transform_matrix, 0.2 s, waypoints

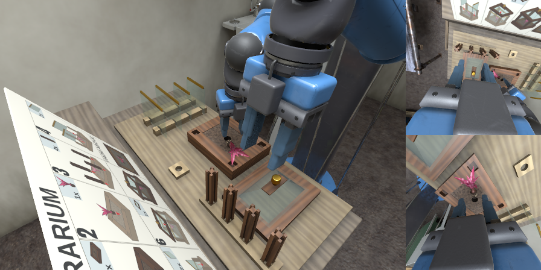R 439 -64 132, -5 -9 -99, 86 -51 0, 40. L 592 125 301, 15 -1 -99, -4 -100 0, 42. Base. Camera 809 249 540, -48 -57 -67, -76 65 -2
right matrix: 0.505 0.862 -0.052 0.439 0.857 -0.507 -0.089 -0.064 -0.103 0.000 -0.995 0.132; gripper: 0.040
left matrix: 0.988 -0.042 0.148 0.592 -0.042 -0.999 -0.005 0.125 0.148 -0.001 -0.989 0.301; gripper: 0.042
base: 0.000 0.000 0.000

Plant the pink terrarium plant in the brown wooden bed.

right matrix: 0.512 0.857 -0.053 0.437 0.853 -0.515 -0.088 -0.065 -0.103 0.000 -0.995 0.119
left matrix: 0.988 -0.042 0.148 0.591 -0.042 -0.999 -0.005 0.125 0.148 -0.001 -0.989 0.301
